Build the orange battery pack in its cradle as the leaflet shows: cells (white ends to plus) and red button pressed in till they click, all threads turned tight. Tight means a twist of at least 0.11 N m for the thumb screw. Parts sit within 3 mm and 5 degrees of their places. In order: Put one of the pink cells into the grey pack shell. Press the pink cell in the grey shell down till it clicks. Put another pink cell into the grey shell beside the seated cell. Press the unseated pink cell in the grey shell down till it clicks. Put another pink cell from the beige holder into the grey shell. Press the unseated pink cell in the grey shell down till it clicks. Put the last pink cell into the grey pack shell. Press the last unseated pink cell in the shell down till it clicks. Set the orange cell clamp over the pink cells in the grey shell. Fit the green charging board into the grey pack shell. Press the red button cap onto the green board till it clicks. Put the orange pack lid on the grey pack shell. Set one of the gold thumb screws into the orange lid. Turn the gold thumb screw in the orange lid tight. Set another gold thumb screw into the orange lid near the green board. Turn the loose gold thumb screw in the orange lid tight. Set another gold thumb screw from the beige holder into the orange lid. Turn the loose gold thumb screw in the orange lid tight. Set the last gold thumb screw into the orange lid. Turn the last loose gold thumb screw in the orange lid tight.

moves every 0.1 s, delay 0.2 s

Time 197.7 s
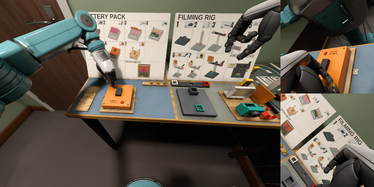C548 R569531322500600500484500599016t515525625i515569626m506543574e626524271 L464572332500600500426500567006t518469624i516441625m507455563e420531289 E491549

L500499500500450500500t501503499i500497500
L499499500500448499500t500502500m500500501e454492473
L499501501500448499500t499501500i500498500m500502504
L500501501501452499500t498500500i500498500m500501507
L501499500501469498500t498500500m499500505
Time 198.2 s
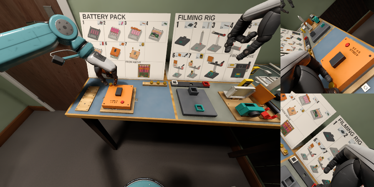C548 R569531322500600500484500599016t515525625i515569626m506543574e626524271 L464572332499600500400499494010t518472624i516437625m507455563e400530280 E491549

Lm499500503
Lm500500502
L500501500500500500500i499500500m500500502
Lt499500500m500500502
Lm500500502
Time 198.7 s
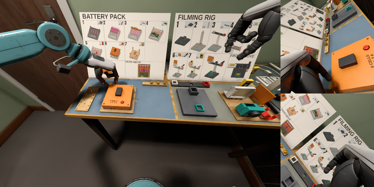C548 R569531322500600500484500599016t515525625i515569626m506543574e626524271 L464572332500600500409500458011t516472624i516435625m506457570e392526273 E491549

Lt499496500i500504500m500500504
L499500501
L499500501500500501500t500496500i500505500
Lt500496500i500505500
Lt500496500i500505500
Lt501500500i500501500
